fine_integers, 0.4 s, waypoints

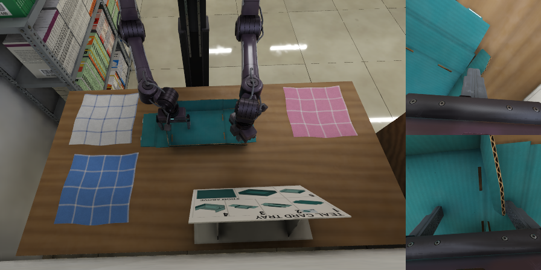R 460 -106 15, 0 0 -100, -2 -100 0, 110. L 564 163 75, -1 1 -100, 90 44 0, 0. Base. Camera 964 12 871, -47 0 -88, 5 100 -2
45968,-10588,1484,-31411,249,70,10979,56384,16338,7480,-16580,-26581,-35,0,0,0,0

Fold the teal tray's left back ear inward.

45944,-10660,813,-31421,253,84,10988,59716,17800,6856,-20309,-23835,-30,17,-6,3,-1
